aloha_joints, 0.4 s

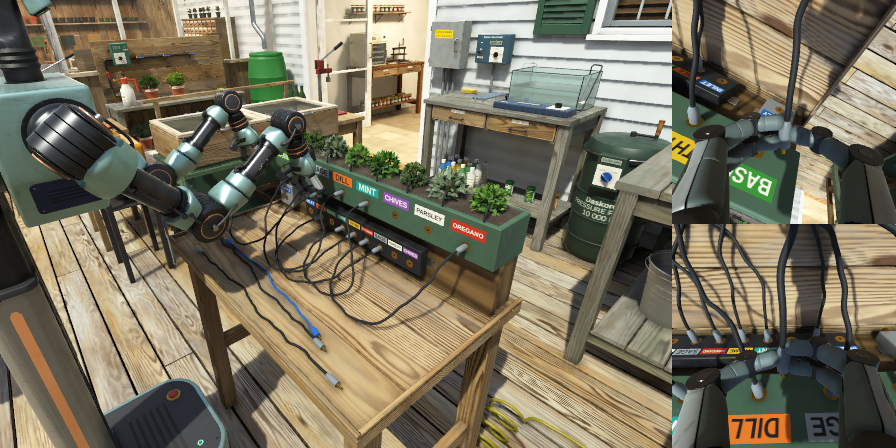R joints 36 -13 93 -12 -113 -92, 610 -161 172, 28 1 -96, -3 100 0, 5, tips 0 -13 130, 12 9 130, -12 10 132. L joints 37 -13 94 -5 -113 -66, 613 132 188, 30 -13 -95, -32 92 -23, 5, tips 0 13 130, 12 -8 132, -12 -11 132. Torso joints 708. Base. Camera -3 -1005 629, 56 68 -47, 76 -65 -3
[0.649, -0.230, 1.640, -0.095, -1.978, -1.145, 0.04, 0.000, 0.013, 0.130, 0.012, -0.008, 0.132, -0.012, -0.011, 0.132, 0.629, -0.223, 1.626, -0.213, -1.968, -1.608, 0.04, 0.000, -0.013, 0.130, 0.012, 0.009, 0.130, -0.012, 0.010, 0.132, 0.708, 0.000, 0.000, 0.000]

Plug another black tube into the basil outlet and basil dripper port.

[0.758, -0.263, 1.439, -0.182, -1.978, -1.339, 0.00, 0.000, -0.011, 0.111, 0.012, 0.015, 0.115, -0.012, 0.012, 0.116, 0.568, -0.209, 1.497, -0.196, -1.830, -1.594, 0.00, 0.000, 0.005, 0.117, 0.012, -0.004, 0.122, -0.012, -0.006, 0.121, 0.708, 0.000, 0.000, 0.000]
